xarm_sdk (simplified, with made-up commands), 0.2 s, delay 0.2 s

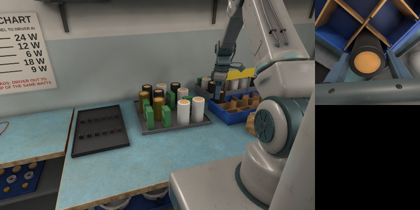R 588 -197 96, 0 -1 -100, -73 69 0, 64. Base. Camera -161 332 486, 86 -24 -45, -28 -96 -3
arm.set_servo_cartesian([587.5, -196.9, 96.4, -179.9, -0.4, -133.5])
arm.set_gripper_position(495)
base.move(0.0, 0.0, 0.0)

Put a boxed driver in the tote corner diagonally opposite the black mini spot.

arm.set_servo_cartesian([587.3, -197.8, 106.8, -179.9, -0.5, -133.5])
arm.set_gripper_position(544)
